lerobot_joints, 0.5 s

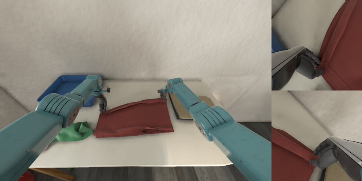R joints 62 6 -29 32 21 -54 12, 679 -206 37, -10 0 -100, 100 1 -10, 18, tips 15 30 125, 21 63 126, 4 63 126. L joints 71 2 -23 14 22 -83 4, 557 223 36, -67 0 -74, -74 -1 67, 19, tips 15 -29 124, 21 -64 125, 4 -64 126. Torso joints 338. Base. Head 0 42. Camera 141 0 601, 74 0 -67, 0 -100 0
{"right_j1.pos": 62.2, "right_j2.pos": 5.8, "right_j3.pos": -28.8, "right_j4.pos": 32.4, "right_j5.pos": 21.0, "right_j6.pos": -54.1, "right_j7.pos": 11.6, "right_grip.pos": 19, "right_thumb_x.pos": 15.5, "right_thumb_y.pos": 30.0, "right_thumb_z.pos": 124.8, "right_index_x.pos": 20.8, "right_index_y.pos": 63.0, "right_index_z.pos": 125.6, "right_middle_x.pos": 4.1, "right_middle_y.pos": 62.7, "right_middle_z.pos": 125.5, "left_j1.pos": 70.8, "left_j2.pos": 2.4, "left_j3.pos": -22.5, "left_j4.pos": 14.5, "left_j5.pos": 21.9, "left_j6.pos": -83.2, "left_j7.pos": 3.6, "left_grip.pos": 20, "left_thumb_x.pos": 14.9, "left_thumb_y.pos": -29.3, "left_thumb_z.pos": 124.2, "left_index_x.pos": 21.4, "left_index_y.pos": -63.5, "left_index_z.pos": 125.5, "left_middle_x.pos": 4.1, "left_middle_y.pos": -63.9, "left_middle_z.pos": 125.5, "t1.pos": 338.4, "forward.pos": 0.0, "left.pos": 0.0, "turn_left.pos": 0.0, "pan.pos": 0.0, "tilt.pos": 42.1}

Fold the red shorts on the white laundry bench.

{"right_j1.pos": 62.0, "right_j2.pos": 6.3, "right_j3.pos": -28.8, "right_j4.pos": 34.5, "right_j5.pos": 20.5, "right_j6.pos": -53.8, "right_j7.pos": 12.2, "right_grip.pos": 31, "right_thumb_x.pos": 15.1, "right_thumb_y.pos": 25.3, "right_thumb_z.pos": 124.8, "right_index_x.pos": 20.8, "right_index_y.pos": 68.4, "right_index_z.pos": 125.6, "right_middle_x.pos": 4.1, "right_middle_y.pos": 68.3, "right_middle_z.pos": 125.6, "left_j1.pos": 63.0, "left_j2.pos": 6.9, "left_j3.pos": -23.9, "left_j4.pos": 34.4, "left_j5.pos": 23.9, "left_j6.pos": -88.7, "left_j7.pos": 7.7, "left_grip.pos": 35, "left_thumb_x.pos": 14.7, "left_thumb_y.pos": -23.6, "left_thumb_z.pos": 124.3, "left_index_x.pos": 21.5, "left_index_y.pos": -70.2, "left_index_z.pos": 125.5, "left_middle_x.pos": 4.1, "left_middle_y.pos": -70.1, "left_middle_z.pos": 125.6, "t1.pos": 338.2, "forward.pos": 0.0, "left.pos": 0.0, "turn_left.pos": 0.0, "pan.pos": 0.0, "tilt.pos": 42.1}
